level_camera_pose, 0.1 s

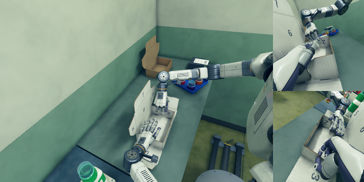R 117 736 650, 21 97 -11, -43 0 -90, 0, tips 18 37 106, 19 51 107, 7 43 65, -10 41 57, -21 41 52. L 35 760 475, 47 80 37, -14 48 -87, 29, tips 55 -104 74, 26 -141 100, 4 -154 102, -18 -145 97, -40 -122 85. Base. Camera 1564, -6 64 76, 100 9 0
R529684413521597489457500410000t500500500i500500500m500500500r500500500l500500500 L509690369547580537486548413029t500500500i500500500m500500500r500500500l500500500 B500500500

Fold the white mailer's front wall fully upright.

R528686413523597489457500410000t501509496i502492495m500501498r500500499l500501499 L509694369549579537487548413029i500497496
